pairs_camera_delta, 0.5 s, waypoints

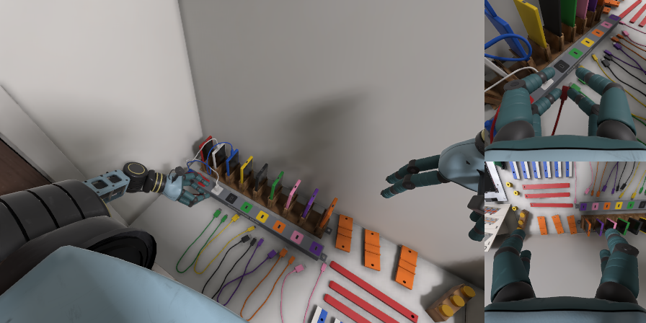R 320 71 387, 0 63 78, -82 -44 36, 112, tips 19 -66 131, 19 66 131, -19 66 131, -19 -66 131. L -130 103 768, 83 26 50, 13 77 -62, 29, tips 19 22 131, 19 -22 131, -19 -13 130, -19 11 130. Base. Camera 773, 0 -63 -78

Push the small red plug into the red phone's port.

R: position x=+0 y=+0 z=+1 rotation rx=+0.1 ry=+0.0 rz=+0.0 | L: position x=-3 y=-45 z=-43 rotation rx=-1.1 ry=+2.6 rz=+35.9 grip=+1 thumb thumb_x=+0 thumb_y=+0 thumb_z=+0 index index_x=+0 index_y=+0 index_z=+0 middle middle_x=+0 middle_y=+12 middle_z=-5 ring ring_x=+0 ring_y=-12 ring_z=-5 | base forward=+0 left=+0 turn_left=+0.0
